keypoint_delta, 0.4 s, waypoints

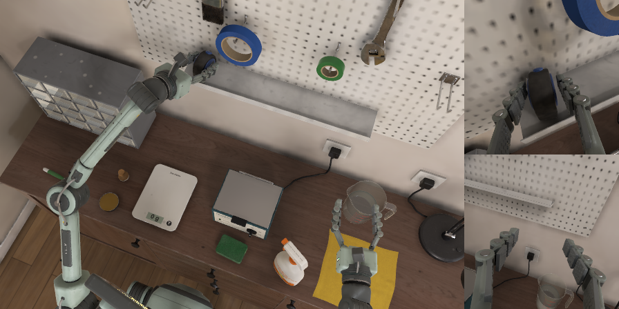R 308 1002 318, 15 9 98, 99 1 -15, 78. L -79 930 710, 53 43 73, 81 1 -58, 52. Camera 1442, 0 91 42, 100 0 0

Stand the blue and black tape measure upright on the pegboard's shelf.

R500500500 L455491435500501499500501499
